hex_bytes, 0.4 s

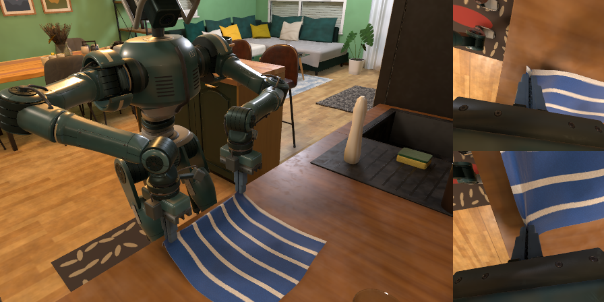R -139 505 563, 0 100 0, 75 0 -66, 2. L 29 506 754, 0 100 1, 76 0 -65, 2. Camera 566, -1 46 89, 100 2 0

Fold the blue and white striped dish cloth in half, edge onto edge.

8294F966E7588058A8FFF80C5736777378048C2F65
